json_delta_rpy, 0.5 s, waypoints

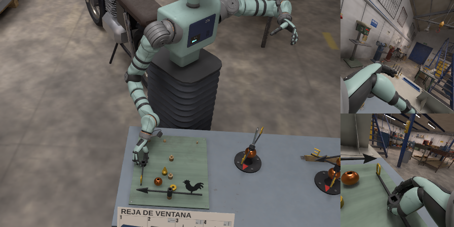R 253 -525 776, 49 -9 -87, -17 -99 0, 22, tips 13 22 104, 20 56 105, 5 57 105. L 452 118 1322, 13 -94 -31, -99 -13 -3, 81, tips 13 10 103, 18 -89 104, 3 -89 105. Base. Camera 1112 -1195 2124, -52 51 -68, 67 74 4

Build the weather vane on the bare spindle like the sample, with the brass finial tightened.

{"right": {"position": {"x": 2.9, "y": 3.8, "z": 30.2}, "rotation": {"roll": -0.1, "pitch": 0.1, "yaw": 0.5}, "grip": 0.09, "thumb": {"thumb_x": 1.2, "thumb_y": 15.4, "thumb_z": -4.0}, "index": {"index_x": -1.1, "index_y": -8.4, "index_z": -2.0}, "middle": {"middle_x": -0.3, "middle_y": -5.9, "middle_z": -1.7}}, "left": {"position": {"x": -0.6, "y": 0.0, "z": 0.2}, "rotation": {"roll": 0.1, "pitch": 0.1, "yaw": 0.1}}, "base": {"forward": 0.3, "left": -0.1, "turn_left": 0.0}}
